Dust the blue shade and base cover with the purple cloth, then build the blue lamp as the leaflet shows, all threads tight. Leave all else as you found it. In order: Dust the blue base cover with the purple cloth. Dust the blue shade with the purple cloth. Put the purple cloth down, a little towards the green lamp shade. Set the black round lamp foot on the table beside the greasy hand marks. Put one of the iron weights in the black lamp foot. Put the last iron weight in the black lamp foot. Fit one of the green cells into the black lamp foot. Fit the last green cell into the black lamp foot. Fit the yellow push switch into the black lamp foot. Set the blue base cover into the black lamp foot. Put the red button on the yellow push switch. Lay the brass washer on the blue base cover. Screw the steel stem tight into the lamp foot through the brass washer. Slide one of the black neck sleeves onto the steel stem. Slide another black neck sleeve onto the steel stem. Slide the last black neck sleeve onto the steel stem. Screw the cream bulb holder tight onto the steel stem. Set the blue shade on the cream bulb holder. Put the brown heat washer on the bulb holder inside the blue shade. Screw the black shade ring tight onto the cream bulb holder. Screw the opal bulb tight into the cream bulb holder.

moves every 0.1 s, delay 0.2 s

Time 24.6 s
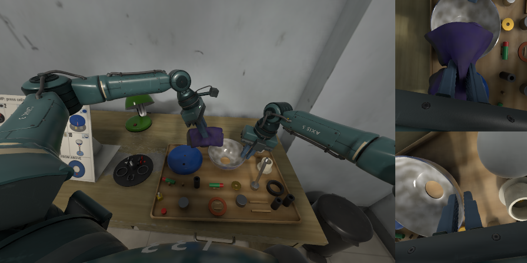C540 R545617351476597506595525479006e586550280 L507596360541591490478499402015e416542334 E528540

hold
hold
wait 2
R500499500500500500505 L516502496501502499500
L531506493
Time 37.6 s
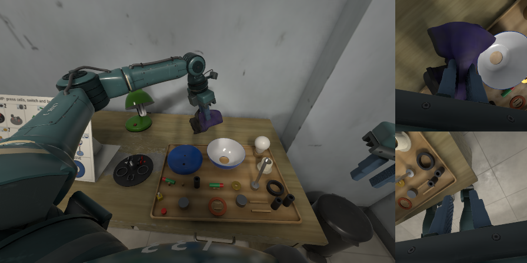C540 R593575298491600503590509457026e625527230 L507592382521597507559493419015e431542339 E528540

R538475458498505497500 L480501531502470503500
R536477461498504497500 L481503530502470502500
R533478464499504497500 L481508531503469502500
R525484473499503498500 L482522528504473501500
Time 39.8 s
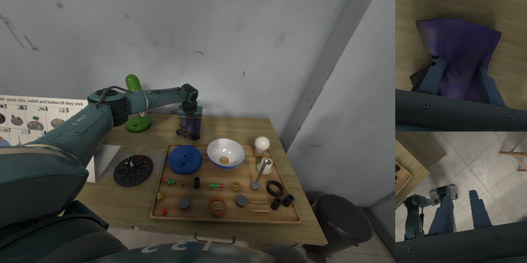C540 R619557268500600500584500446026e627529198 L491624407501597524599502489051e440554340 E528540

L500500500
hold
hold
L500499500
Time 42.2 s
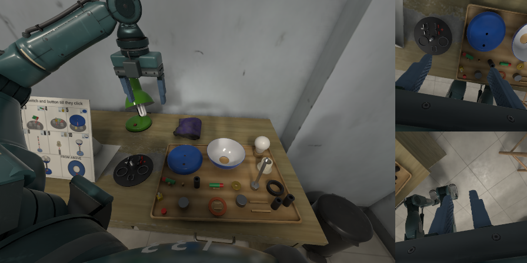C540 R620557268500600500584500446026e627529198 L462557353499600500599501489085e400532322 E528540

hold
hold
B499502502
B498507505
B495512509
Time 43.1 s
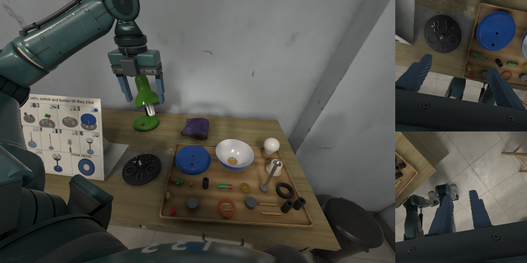C540 R619557268500600500584500446026e628529197 L461556352499600500599501489085e402532323 E528540

B487532525
B486533526
B486535527
B486535527
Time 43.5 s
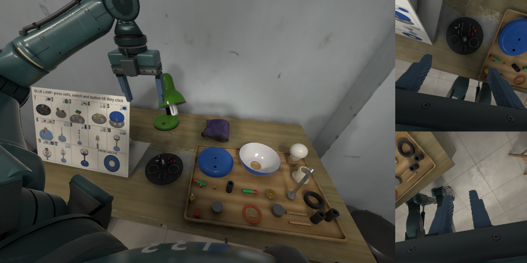C540 R619557268500600500584500446026e629529197 L461556352499600500599501489085e403532323 E528540

B487534527
B487532526
B488530524
B489527521
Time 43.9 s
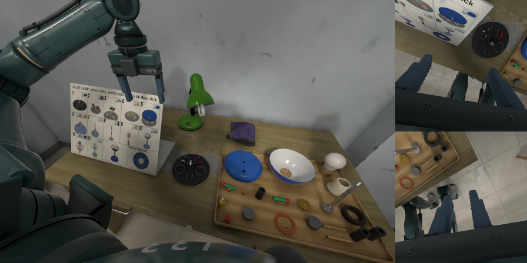C540 R620557268500600500584500446026e629529197 L461556352499600500599501489085e403532323 E528540

B491523518
B493518514
B495513511
B497508507
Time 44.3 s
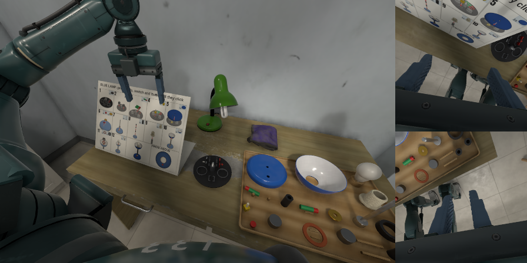C540 R620557268500600500584500446026e629529198 L461556352499600500599501489085e402532322 E528540

B499504503
hold
hold
hold
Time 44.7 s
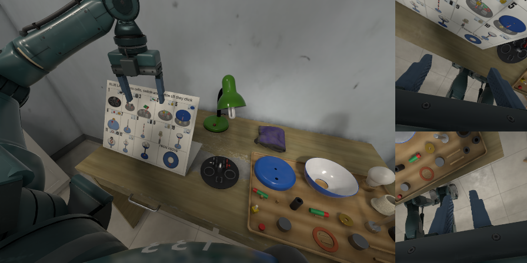C540 R620557268500600500584500446026e627529198 L461556352499600500599501489085e400532322 E528540

hold
L509508499500502500460
L520517497500504500460
L532526495500507500460
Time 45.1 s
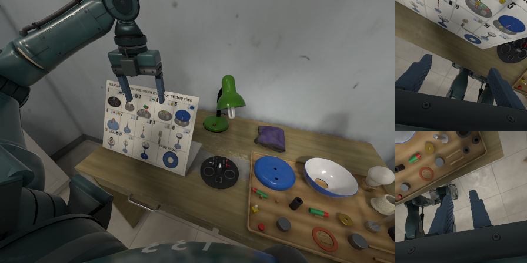C540 R620557268500600500584500446026e627529198 L462556352499600500599501489085e400532322 E528540

L541533494500509500460
L546537493500509500460
L547538493500510499465
L547538493500510499500e532505518
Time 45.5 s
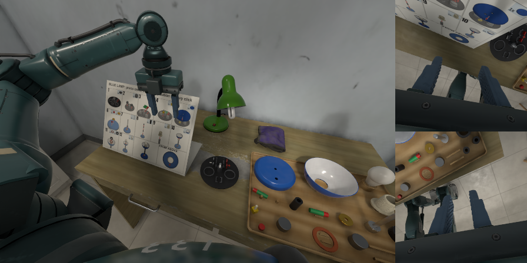C540 R620557268500600500584500446026e627529198 L477569350499600499597501478052e406533327 E528540

L547538493501510499500e535507517
L547537494501510499500
L546537494500510500500
L547538493500510500500
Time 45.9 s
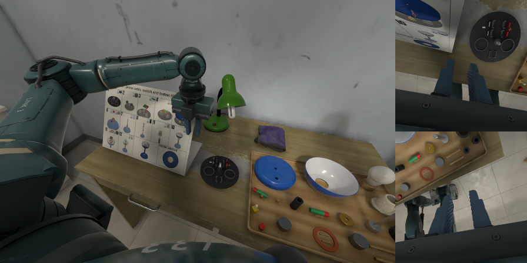C540 R620556268500600500584500446026e627529199 L497585346499600500593500463022e421535336 E528540

L545538493500509499500
L532533496501506499500
L517526498501504499500
L507514499
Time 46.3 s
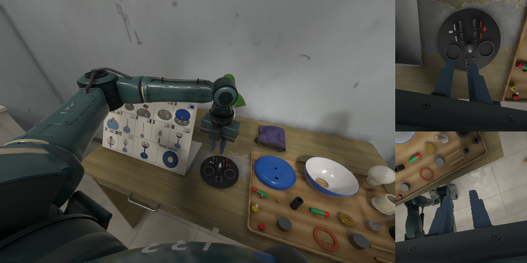C540 R619556268500600500584500446026e627529199 L517602343499600499587500450022e440542341 E528540

L502504500
L500500501
hold
hold
hold
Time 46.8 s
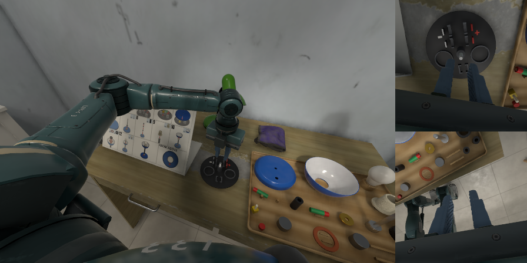C540 R620556268500600500584500446026e627529199 L520607343500600500585500448022e445546342 E528540

L500511499e502501500
L500523499
L500525499
L500520500
L499516500
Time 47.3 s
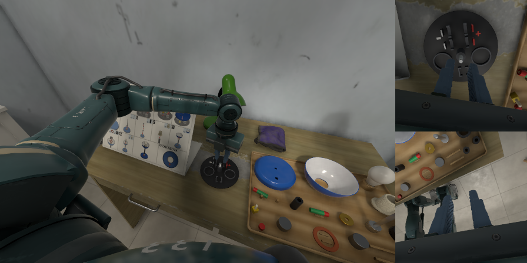C540 R620556268500600500584500446026e627529199 L520613343500600500585500448022e445547342 E528540

L499512500
L500507500
hold
hold
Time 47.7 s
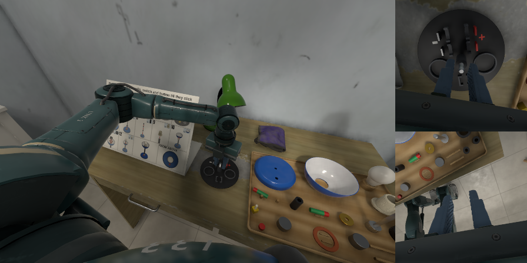C540 R620556268500600500584500446026e627529199 L520620342500600500585500448022e445551341 E528540

L500500500500500500478
hold
hold
hold
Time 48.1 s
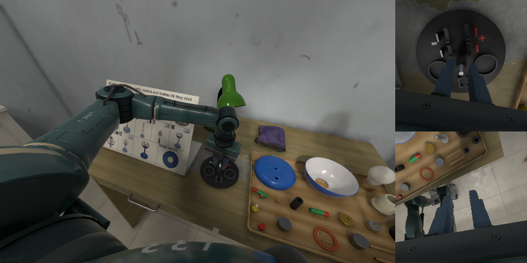C540 R620556268500600500584500446026e627529199 L520621342500600500585500448018e446552341 E528540

hold
hold
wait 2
L500486500
L500473495500501500500
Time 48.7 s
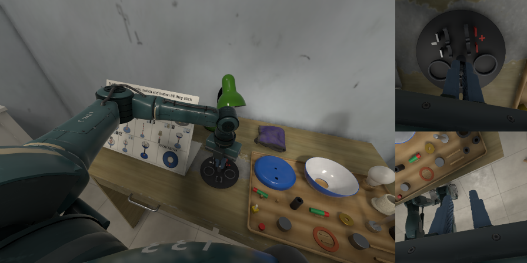C540 R620556268500600500584500446026e627529199 L520621342500600500585500448007e446552341 E528540

L501473477500508500500
L501484459500514501500
L501499463500512501500e507499500
L501510477500507500500e504502500
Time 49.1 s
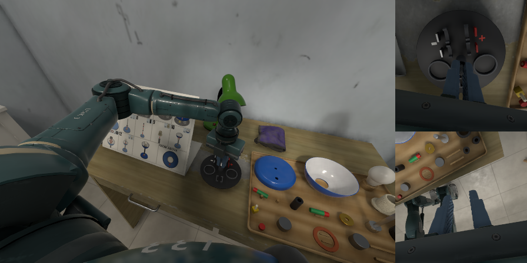C540 R620556268500600500584500446026e627529199 L520612335500600500581500441007e445548341 E528540

L500510489499504500500
hold
hold
hold
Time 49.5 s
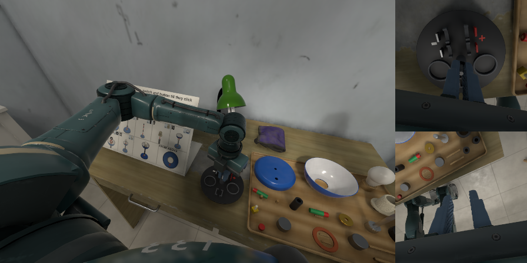C540 R620557268500600500584500446026e627529198 L520615326499600499574500433007e447550341 E528540

L501508501501500499500
L501516501
L501515500
L501509500
L500504500
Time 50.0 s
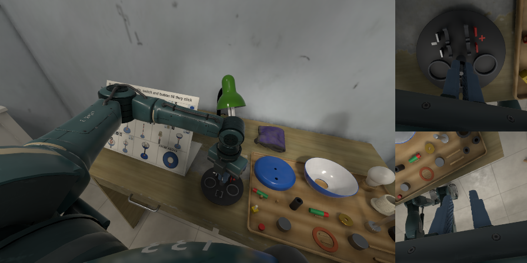C540 R620557268500600500584500446026e627529198 L520619327500600500574500433007e447552341 E528540

hold
hold
L499502499
L499502499500499500515
L499501499
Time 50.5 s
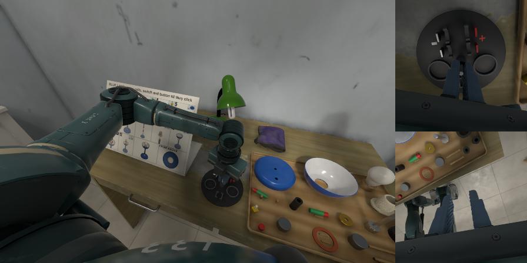C540 R620557268500600500584500446026e627529198 L521621327500600500574500433007e448553341 E528540

hold
hold
L500498501
L500485500
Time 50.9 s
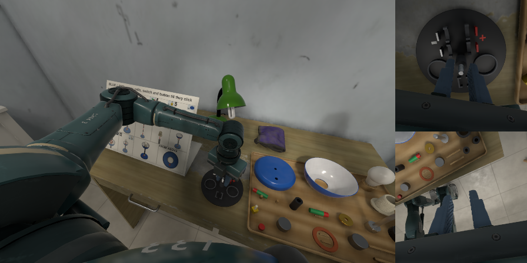C540 R620557268500600500584500446026e627529198 L520621327500600500575500434022e447553341 E528540

L503473497500500500524
L518475485
L535484472e540491500
L545491465
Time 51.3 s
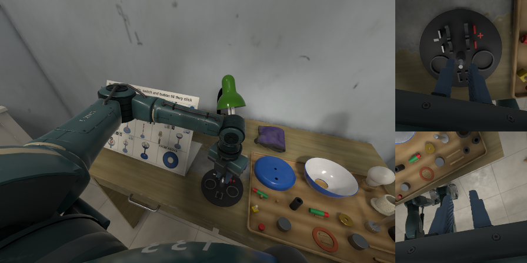C540 R620557268500600500584500446026e627529198 L521615326500600500575500434023e448550341 E528540

L547494463
L547496462
L546496463
L543497466
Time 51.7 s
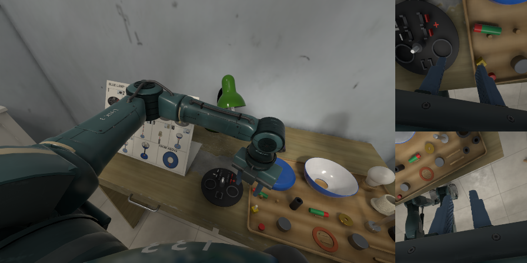C540 R619557268500600500584500446026e627529198 L539610312500600500575500434046e469548339 E528540

L537497471
L525498480e526498485
L514498488e515495491
L506499496e505497497
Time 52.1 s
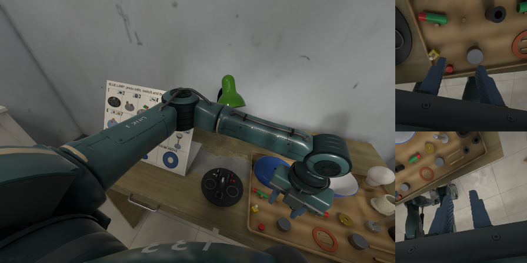C540 R620557268500600500584500446026e627529198 L557608297500600500575501434046e490549331 E528540

Le501502499
L500500500
hold
L500502500
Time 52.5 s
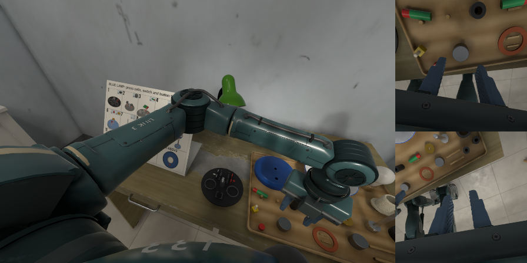C540 R619557268500600500584500446026e627529198 L561608294500600500575500434046e494549328 E528540

L499512500
L498522500
L499526500
L500525500
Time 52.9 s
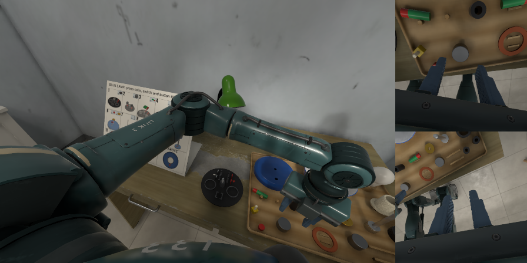C540 R619557268500600500584500446026e627529198 L561611294500600500575500434046e494550328 E528540

L500521500
L500518500
L500513500e501503499
L500510500
